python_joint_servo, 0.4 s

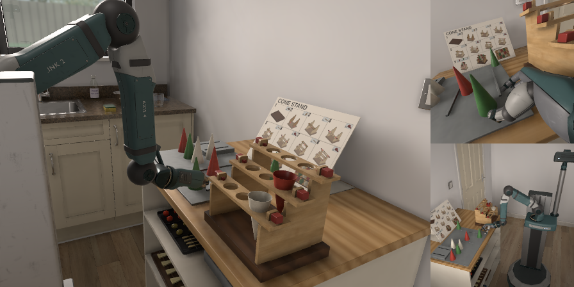R joints 76 51 127 -61 67, 224 -520 48, 68 -46 -57, -56 -83 0, 35, tips 15 13 125, 15 81 126, 7 44 74. Torso joints 722. Base. Camera -593 -130 473, 83 -47 -31, -48 -88 4
arm.servo_j([1.333, 0.893, 2.219, -1.066, 1.173])
arm.gripper.move(0.035)
arm.move_thumb(0.015, 0.013, 0.125)
arm.move_index(0.015, 0.081, 0.126)
arm.move_middle(0.007, 0.044, 0.074)
torso.move(0.722)
base.move(0.000, 0.000, 0.000)

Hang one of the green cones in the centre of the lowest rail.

arm.servo_j([1.310, 0.934, 2.162, -1.051, 1.174])
arm.move_thumb(0.015, 0.012, 0.125)
